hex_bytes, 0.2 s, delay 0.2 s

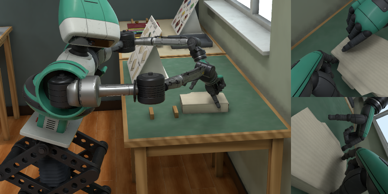R 276 717 1919, 38 92 10, 6 -14 99, 68, tips 15 -9 124, 14 104 123, 6 43 74, -10 41 66, -21 39 59. L 234 719 2038, -29 92 -25, -91 -19 37, 71, tips 15 12 123, 15 -104 124, 6 -44 74, -10 -40 66, -22 -39 60. Base. Camera 760, -1 34 94, 100 4 0

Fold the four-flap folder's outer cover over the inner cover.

80080080080080080075D8008008007FD7F28068008008008008008008008008007F97FF7FF8008008003C0800800800800800800800800800800800800800800800800800800
